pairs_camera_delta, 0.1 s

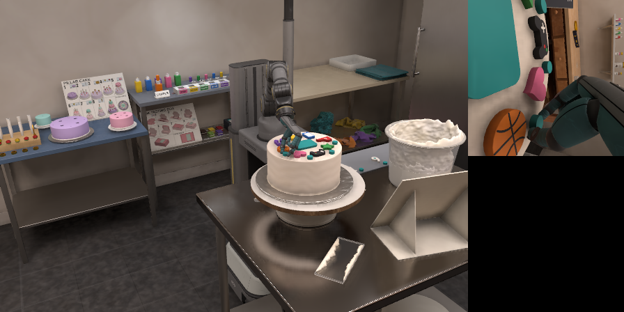R 173 -13 1486, -38 93 4, 65 29 -70, 7, tips 13 25 104, 13 53 105, 6 37 56. Base. Camera 895, -4 -91 -42

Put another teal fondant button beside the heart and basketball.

position x=+0 y=+0 z=+0 rotation rx=+0.1 ry=+0.0 rz=+0.0 grip=-7 thumb thumb_x=+0 thumb_y=+2 thumb_z=+0 index index_x=+1 index_y=-2 index_z=-1 middle middle_x=+0 middle_y=+0 middle_z=+0
